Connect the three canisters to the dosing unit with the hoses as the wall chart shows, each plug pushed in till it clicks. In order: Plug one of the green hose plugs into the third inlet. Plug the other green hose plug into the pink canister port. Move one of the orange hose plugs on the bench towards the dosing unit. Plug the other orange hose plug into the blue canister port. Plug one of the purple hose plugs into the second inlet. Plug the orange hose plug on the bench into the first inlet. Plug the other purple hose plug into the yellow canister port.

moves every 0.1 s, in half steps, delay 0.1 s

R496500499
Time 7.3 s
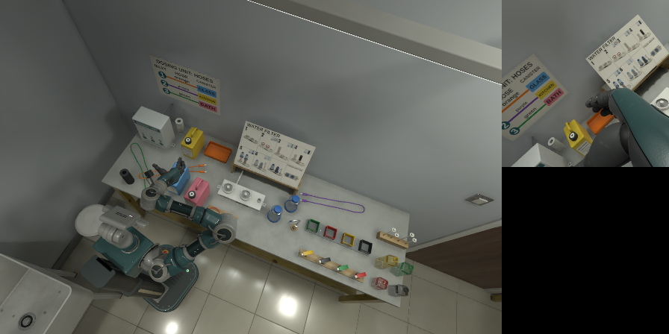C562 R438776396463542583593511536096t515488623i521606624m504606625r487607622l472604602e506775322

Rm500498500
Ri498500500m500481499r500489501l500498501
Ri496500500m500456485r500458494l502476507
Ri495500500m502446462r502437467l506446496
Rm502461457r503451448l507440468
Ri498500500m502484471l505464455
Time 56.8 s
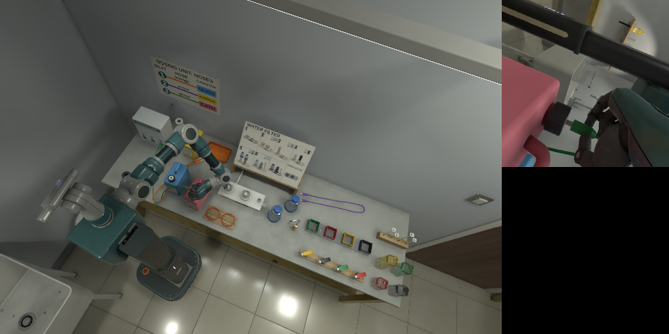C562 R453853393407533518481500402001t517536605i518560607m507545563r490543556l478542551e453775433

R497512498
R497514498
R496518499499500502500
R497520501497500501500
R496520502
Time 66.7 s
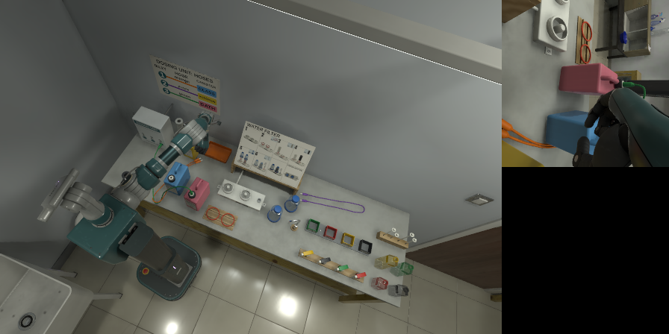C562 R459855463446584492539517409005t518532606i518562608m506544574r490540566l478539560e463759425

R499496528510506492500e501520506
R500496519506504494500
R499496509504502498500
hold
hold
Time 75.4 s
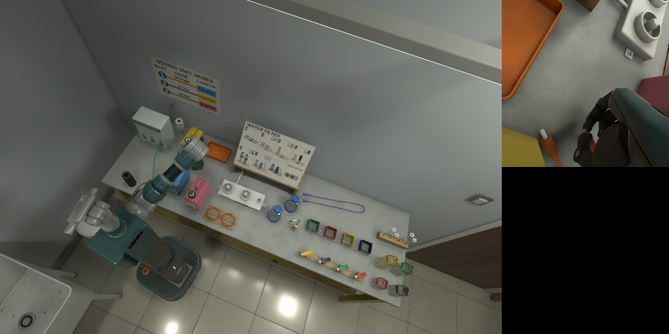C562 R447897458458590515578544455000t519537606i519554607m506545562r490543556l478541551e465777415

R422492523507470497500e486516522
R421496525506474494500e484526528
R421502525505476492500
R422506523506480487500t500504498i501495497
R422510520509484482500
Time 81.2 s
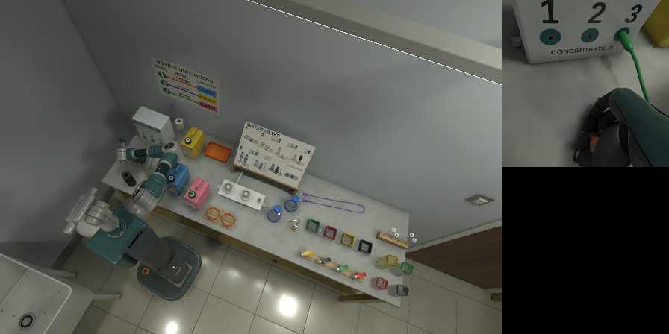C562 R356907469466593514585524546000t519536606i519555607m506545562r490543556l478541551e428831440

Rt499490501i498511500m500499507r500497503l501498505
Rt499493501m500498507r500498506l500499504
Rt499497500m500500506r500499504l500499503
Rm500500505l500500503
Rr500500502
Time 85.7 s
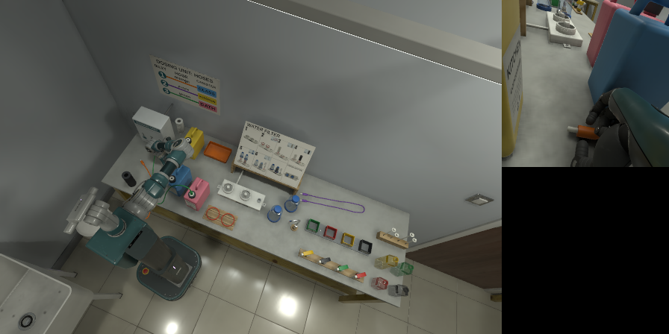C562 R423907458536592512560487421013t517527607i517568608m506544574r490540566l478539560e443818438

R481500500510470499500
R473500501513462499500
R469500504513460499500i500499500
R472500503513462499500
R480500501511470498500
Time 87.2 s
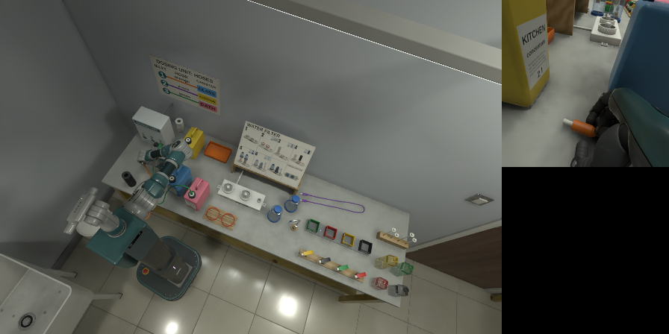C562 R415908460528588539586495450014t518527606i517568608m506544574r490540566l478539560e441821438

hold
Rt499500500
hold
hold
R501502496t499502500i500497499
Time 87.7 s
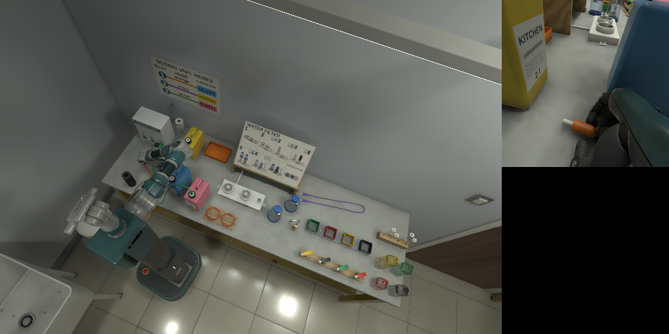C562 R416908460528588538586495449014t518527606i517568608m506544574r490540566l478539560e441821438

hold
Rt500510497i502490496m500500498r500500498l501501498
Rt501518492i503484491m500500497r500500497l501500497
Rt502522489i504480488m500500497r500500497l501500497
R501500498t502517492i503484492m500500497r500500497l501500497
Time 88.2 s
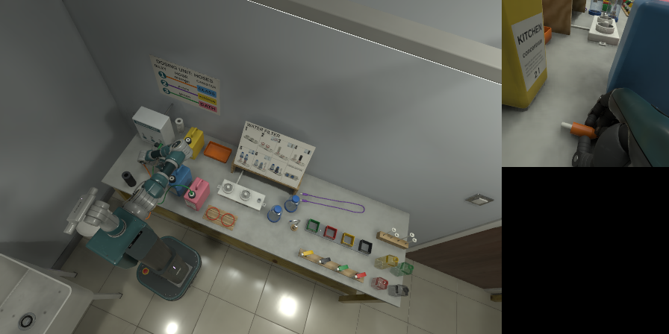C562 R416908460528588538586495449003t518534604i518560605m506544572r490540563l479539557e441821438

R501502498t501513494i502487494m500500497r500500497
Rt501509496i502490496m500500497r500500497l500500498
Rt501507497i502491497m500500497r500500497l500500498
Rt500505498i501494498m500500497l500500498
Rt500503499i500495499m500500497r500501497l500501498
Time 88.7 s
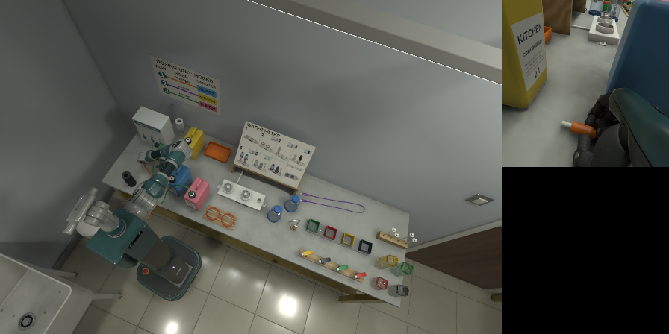C562 R416908460528588538586495449002t519535605i519560606m507544567r490540559l479539554e441821438

Rt499502499i500496499m500500497
Rt499501500i500498500m500501498r499501499l500501499
Rt499501500m500501500r499502500l500501500
Rt500503499i501497499m500500503r500501502l500500502
Rt501510496i502490496
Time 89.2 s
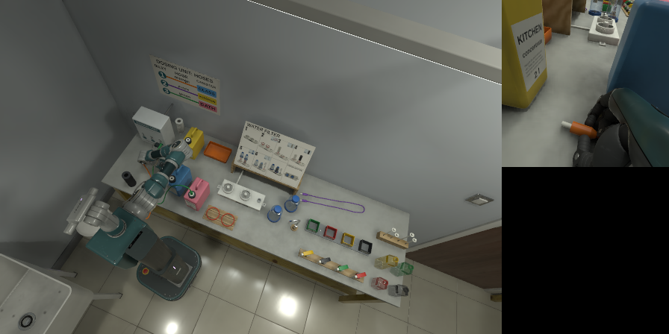C562 R416908460528588538586495449003t518534605i518561607m507545564r490542557l478541552e441821438

Rt502518490i504483490
Rt502522487i504479487m500500499r500501499l500501499
Rm500500497r499501498l500501498
hold
Rm500501498r500501498l500501498
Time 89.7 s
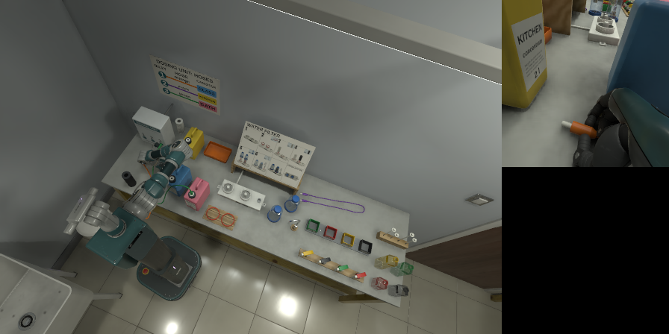C562 R416908460528588538586495449002t518535605i518560607m507544564r490542557l478541552e441821438

hold
hold
R503488499499496502500
R504470501499494502500
R491446506502492508500
R472434510502490518500
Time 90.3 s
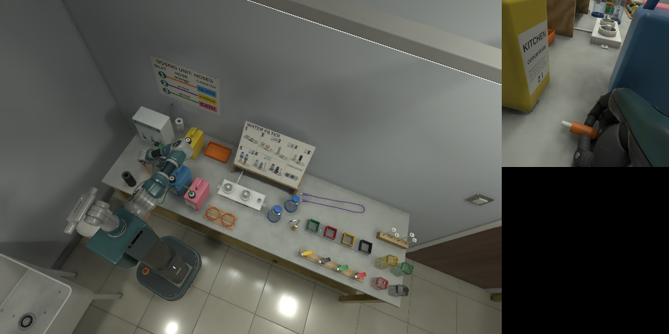C562 R415903461525589539588497452002t518535605i518560607m507545563r490543556l478542551e443817438

R455430511498490532500
R444432509491492542500
R451434499484492547500
R463436490474494547500
R478440483466496545500
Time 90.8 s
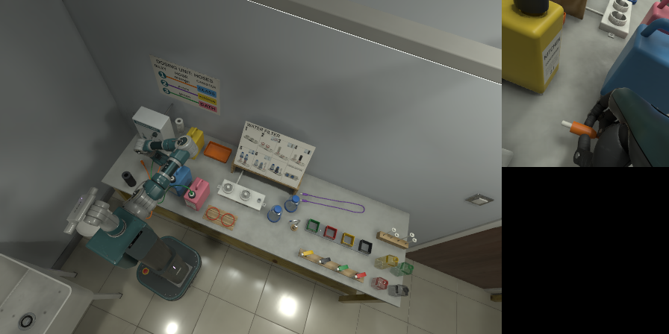C562 R403886462490595530587523457002t518535605i518560607m507545563r490543556l478542551e453802433

R485442478459500540500
R493446474457502536500
R497448472455506535500
R504450469454508534500e528486475
R506448466453510531500
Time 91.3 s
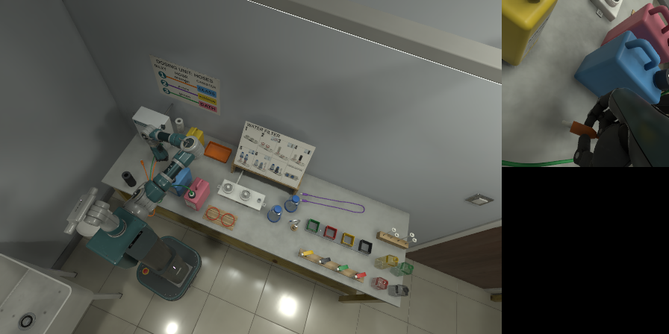C562 R399874455461592500578533446002t518535605i518560607m507545563r490543556l478542551e460794427

R508448462453512531500
R512450460452516529500
R515448455454518527500
R519446450455520525500
R524442442457522525500
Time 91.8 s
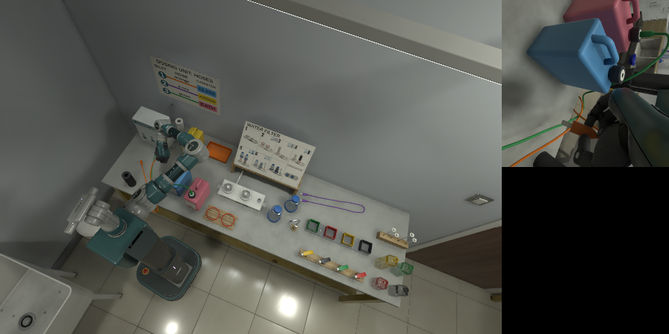C562 R402858443435570471559523423002t518536605i518560607m507545563r490543556l478542551e468790418

R529440438459524523500
R535438429460524521500e543480442
R535440425462524521500
R535448429469522518500
R531460439475516512500
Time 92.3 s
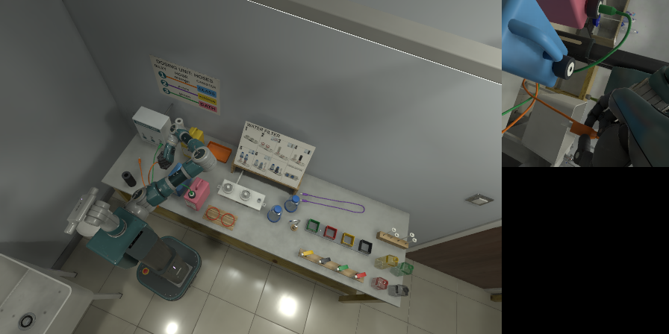C562 R408844427418548468539506408002t518536605i518560607m507545563r490543556l478542551e476784406

R524476453486508507500
R516488468494502501500
R508496481498500499500
hold
hold
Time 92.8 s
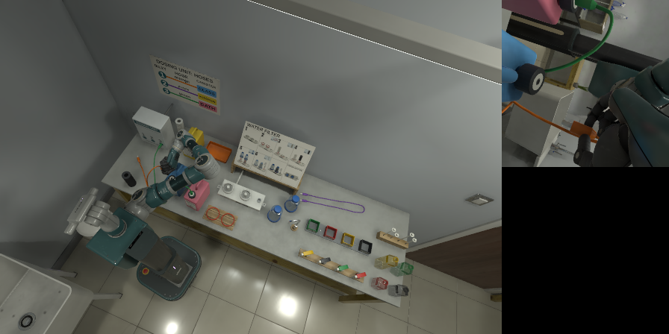C562 R413839418414541469534500406002t518536605i518560607m507545563r490543556l478542551e481780395

hold
hold
hold
R496500499
hold
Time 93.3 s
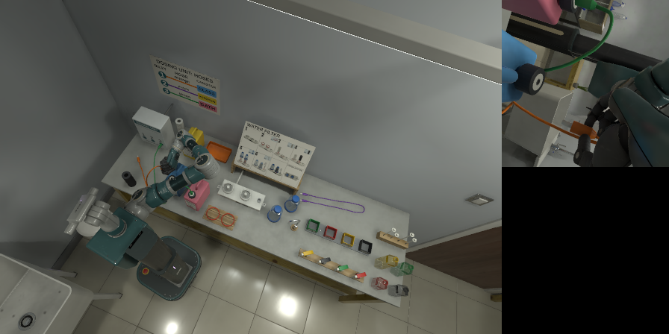C562 R413839418414541469534500406002t518536605i518560607m507545563r490543556l478542551e481780395

hold
hold
R498500499
hold
hold
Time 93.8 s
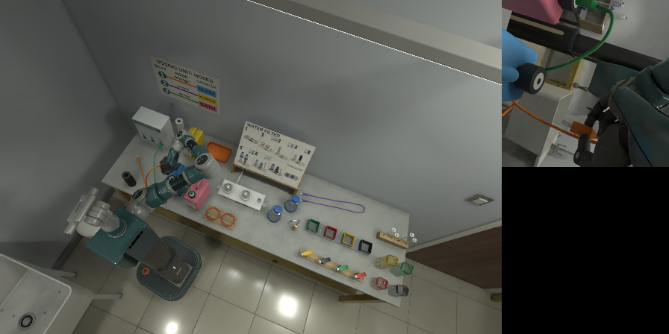C562 R413839418414541469534500406002t518536605i518560607m507545563r490543556l478542551e481780395

hold
hold
hold
hold
hold
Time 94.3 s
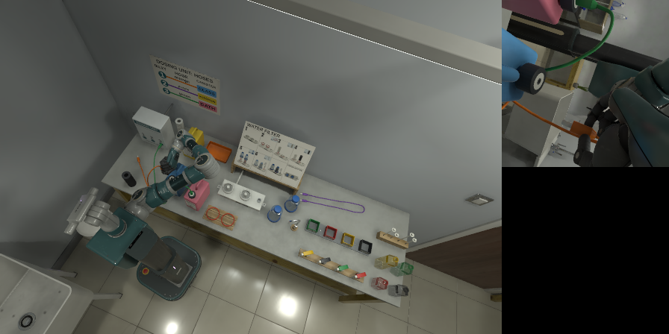C562 R413839418414541469534500406002t518536605i518560607m507545563r490543556l478542551e481780395

R507504493
R519510489499500502500
R532518485498502503500
R537526484495502504500
R534530484
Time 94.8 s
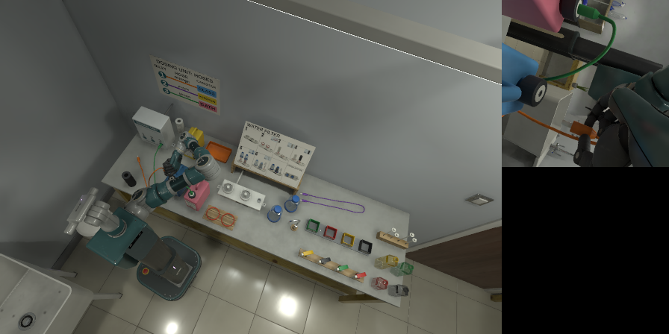C562 R419843415413539469533499406002t518536605i518560607m507545563r490543556l478542551e482780392

R525532488
R513528492499500502500
R504522493
R499512497
hold
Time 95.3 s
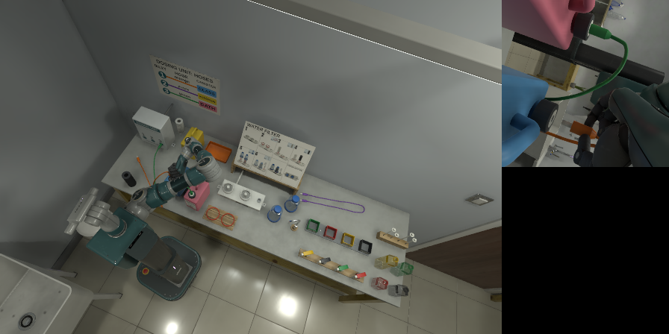C562 R423849414413537469533498406002t518536605i518560607m507545563r490543556l478542551e483782393

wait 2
R498500499
hold
R498502499501500498500
R497506498
R497510498
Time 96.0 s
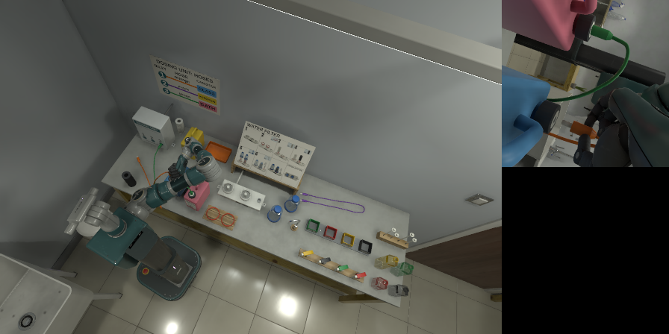C562 R423849414413538469533498406002t518536605i518560607m507545563r490543556l478542551e483782393

R497510498502500501500
R497510498
R497508498
R498508499
R498508499
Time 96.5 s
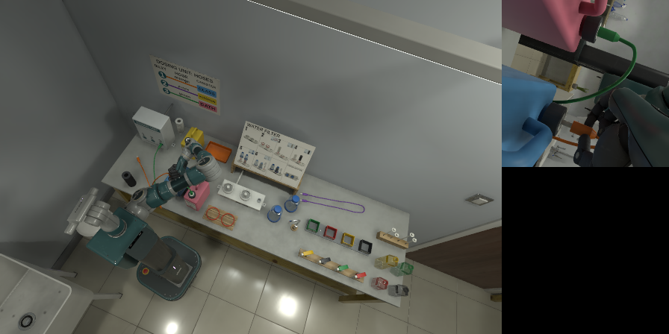C562 R423852414413538469533499406002t518536605i518560607m507545563r490543556l478542551e483783393

R498510499
R497500501
R497498501
hold
hold
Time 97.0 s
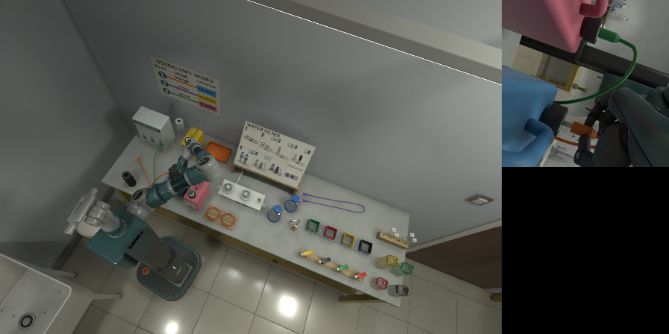C562 R423852414413538469533499406002t518536605i518560607m507545563r490543556l478542551e483783394

hold
hold
R497494498
R497492498
R497490498
R498492499
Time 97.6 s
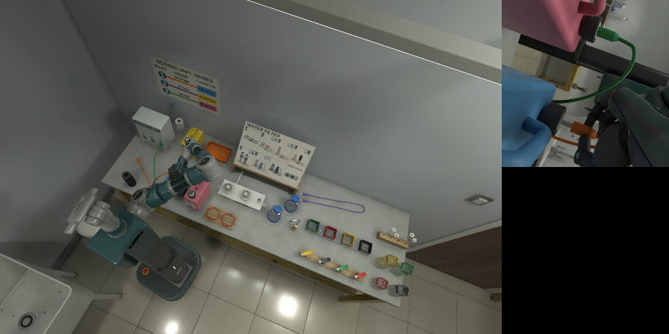C562 R423851413413538469533499406002t518536605i518560607m507545563r490543556l478542551e483783393

hold
hold
hold
R497500501
R499502502499500497500
R501504503
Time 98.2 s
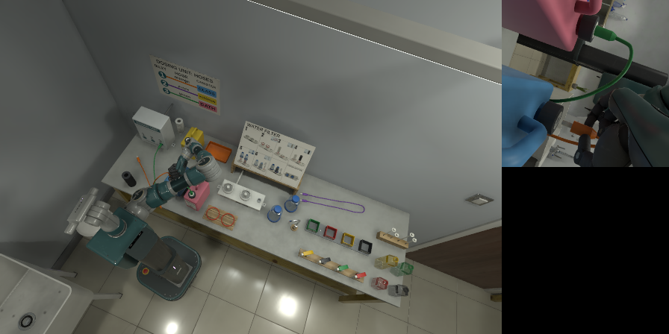C562 R423850414413538469533499406002t518536605i518560607m507545563r490543556l478542551e483783393

R500506500
R498508499
R497508498t504521486
R497508498
R497508498
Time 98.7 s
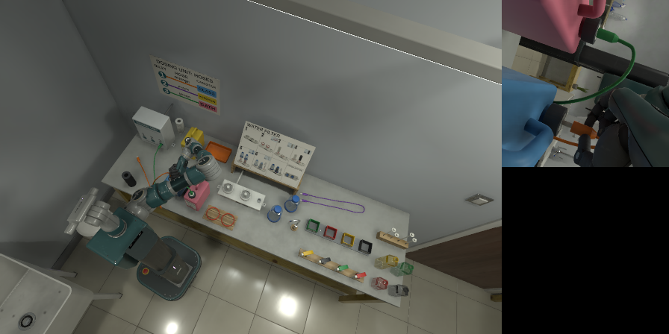C562 R423852414413539469533498406002t518536605i518560607m507545563r490543556l478542551e483783394

R498506499
hold
hold
hold
R498504499501500503500
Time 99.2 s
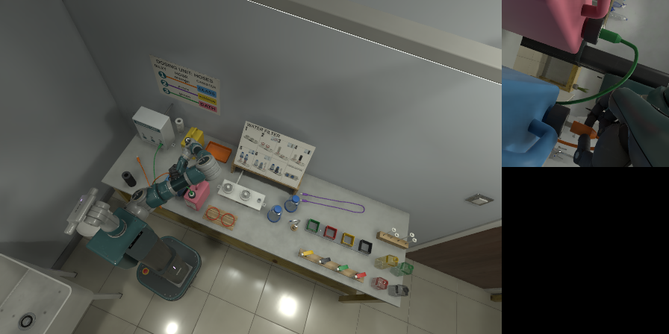C562 R423853414413539469533498406002t518536605i518560607m507545563r490543556l478542551e483783395

R499506497502500504500
R499510497
R498514499
R498512499
R498514499498500499500
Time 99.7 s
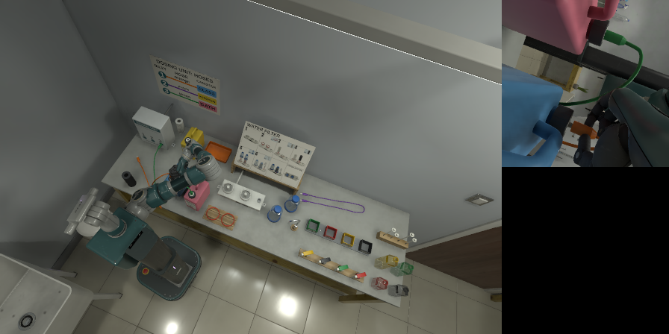C562 R423854414412537469533500406002t517536605i518560607m507545563r490543556l478542551e483784395

R500516500
R499518502497500501500
R497520501
R497514501
R498514499
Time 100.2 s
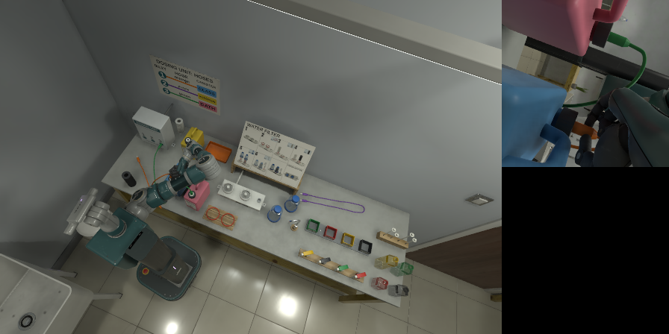C562 R423856414412536469533498406002t516536605i518560607m507545563r490543556l478542551e482786397

hold
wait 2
R497506501
R497500501
R497498501
R498496499
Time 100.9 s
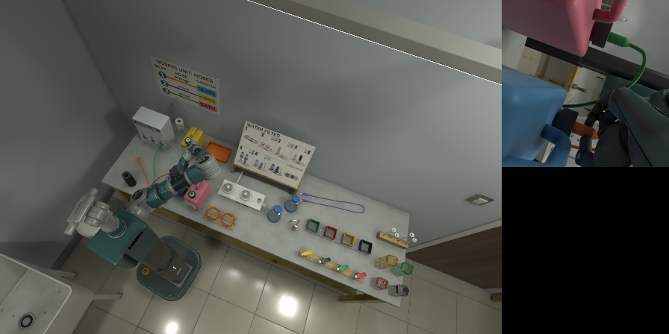C562 R423856414413537469533498406002t516536605i518560607m507545563r490543556l478542551e482785397

hold
hold
Rt503521486
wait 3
R498500499t502517490i503484490
Rt501506497i501494497
Rt500499500i499500500
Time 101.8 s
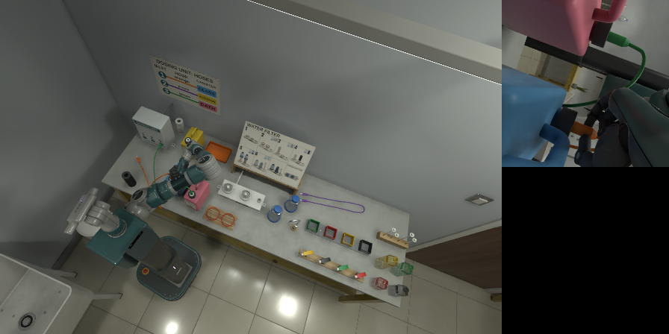C562 R423856414412536469533498406002t517536605i519560608m507545563r490543556l478542551e482785396

Rt500498500i499501500
R496500499t500498500i500501500
Rt500498500i500502499
Rt500494501i499505500m500499502r500499501l500499501
Ri499506500m500499505r500500503l501498504
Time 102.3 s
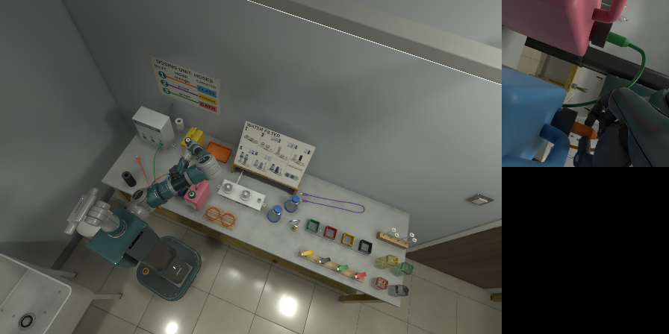C562 R423856414412537469533499406007t517532606i518563607m507545563r490543556l478542551e482785396

Ri499504500m500498507r500498506l500499503
Ri500501500m500499507r500499503l501498505
Rm500500505r500497504l500500503
Rm500500503r500498504l500500503
Rm500500502l500500502
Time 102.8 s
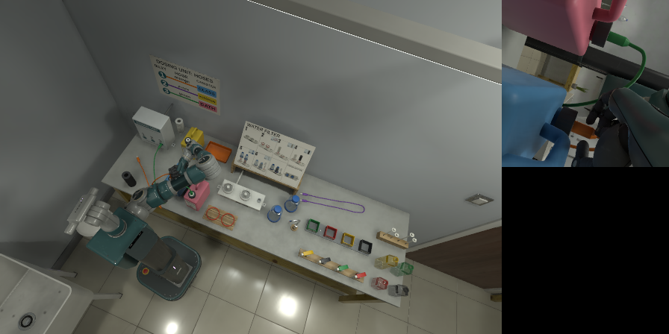C562 R423856414412537469533499406013t517527607i517567608m507543572r490540562l478540557e482785396

hold
Rr500501501l501500501
R500498500r500501501l501500501
R511488502
R523478508r500500501l500499501
R536466521501506498500
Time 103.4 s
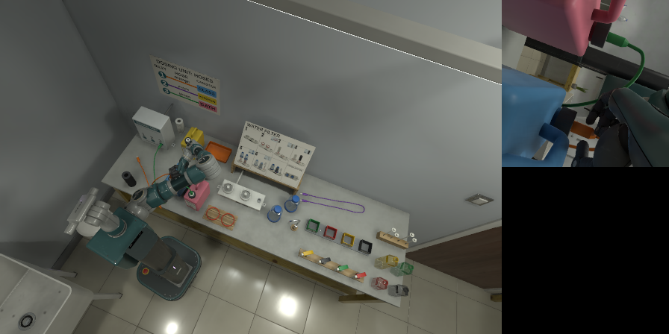C562 R425854415412537469533498406013t517527607i517567608m507543574r490540566l479540559e483784395

R542460537503514495500
R536468557505528492500
R521484574506540487500e502496494
R506494578504546483500
R494498575499548483500
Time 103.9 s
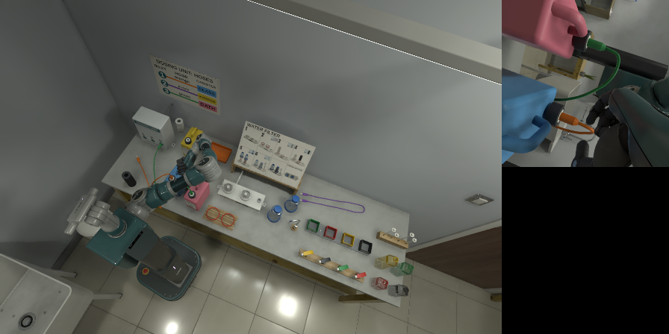C562 R433848429411544490511500401013t517527607i517567608m507543574r490540566l479539560e483781392

R486502565493550481500
R480504559487550480500
R476504551483548479500
R474504547480546480500
R471506543477544480500
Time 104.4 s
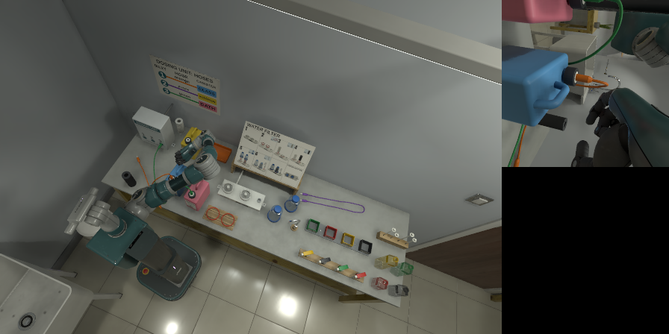C562 R430849447422560521469492405013t517527607i517567608m507543574r490540566l479539560e480776394

R468506541474544481500
R466508537472542481500
R466506537469542482500
R465508535468540484500
R466508533468538484500
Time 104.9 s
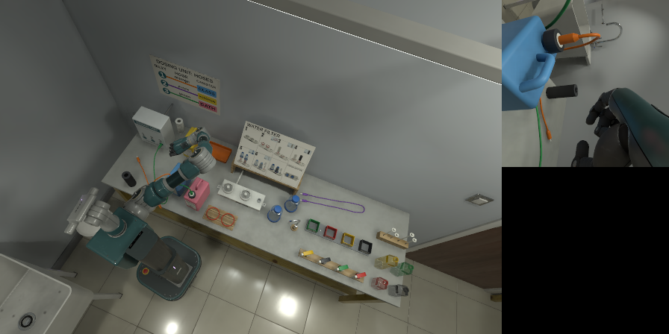C562 R424851457442576528437480425013t517527607i517567608m507543574r490540566l479539560e475771399

R468508527471534486500
R473506523476528489500
R481504514484520495500
R490502508491512496500
R494500501
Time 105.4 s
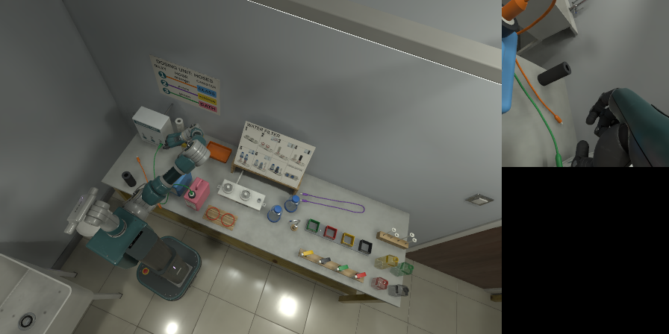C562 R418854464458588522417472452013t517527607i517567608m507543574r490540566l479539560e468768405

hold
hold
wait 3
R501498498
hold
hold
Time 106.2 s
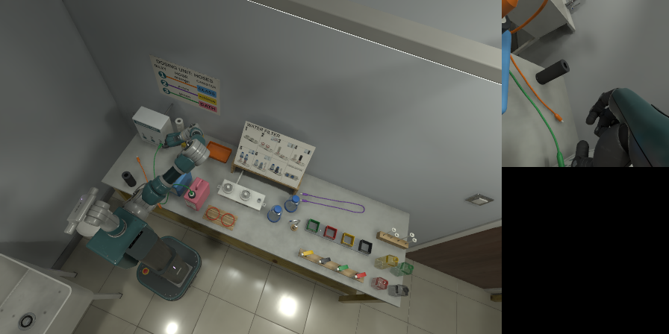C562 R418854464459588522416472453013t517527607i517567608m507543574r490540566l479539560e468768405

hold
B499499499
B495497496
B488494491
B481491486
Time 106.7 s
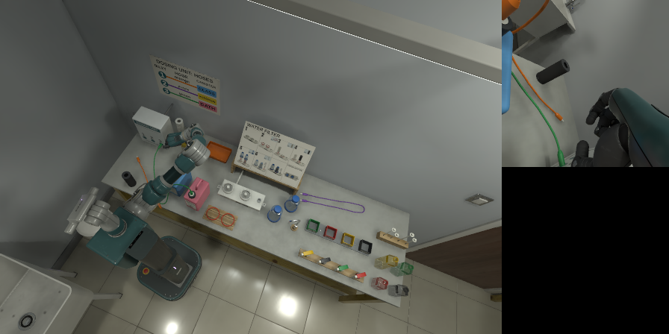C562 R421854464459589522416473454013t517527607i517567608m507543574r490540566l479539560e471768404

B475487481
B469484476
B463481472
B457479468
B453477465
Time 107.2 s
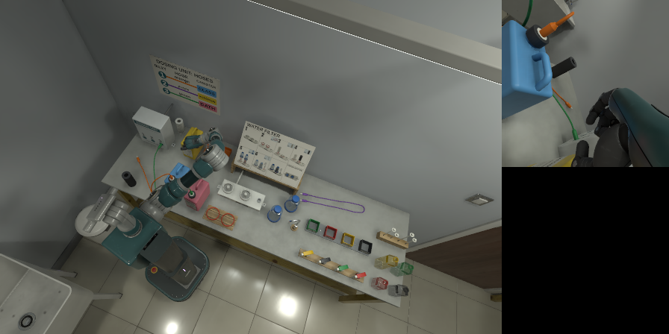C562 R449854462461589525412473461013t517527607i517567608m507543574r490540566l479539560e491768399

B448475461
B444473458
B440471455
B437470453
B435469451
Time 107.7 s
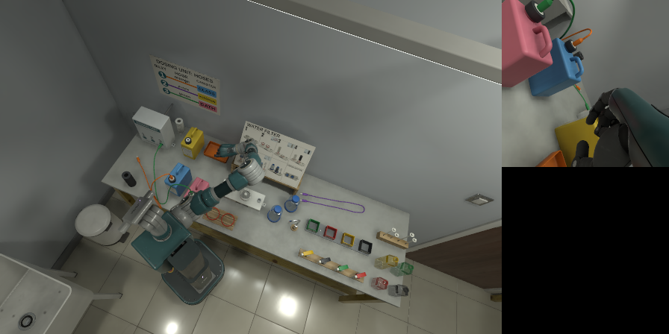C562 R501854451465589531407473474013t517527607i517567608m507543574r490540566l479539560e532768384

B433469449
B432468448
B431468448
B431468449
B432468449
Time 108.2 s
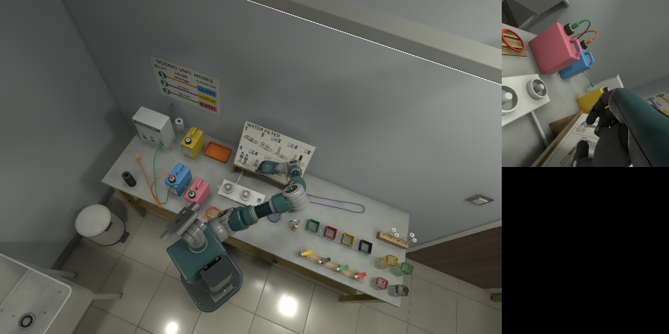C562 R568854424472588537404472493013t517527607i517567608m507543574r490540566l479539560e589768349

B433468450
B435469451
B438470454
B442472456
B445474459
